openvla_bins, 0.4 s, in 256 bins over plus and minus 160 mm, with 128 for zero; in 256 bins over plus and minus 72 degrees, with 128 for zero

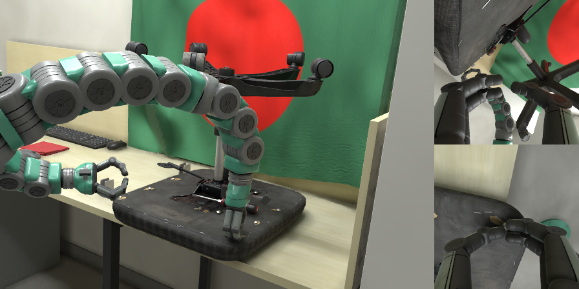R 48 236 1206, -7 97 25, -31 22 -92, 0, tips 0 -10 128, 12 7 129, -12 5 130. L -253 95 1336, 97 1 23, -11 -86 50, 11, tips 0 15 130, 12 -13 131, -12 -14 131. Camera 591, 7 -97 -25

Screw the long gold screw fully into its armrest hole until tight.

128 128 128 128 132 130 8 128 125 128 128 131 128 128 130 128 128 128 128 128 128 128 22 128 128 128 128 128 128 128 128 128
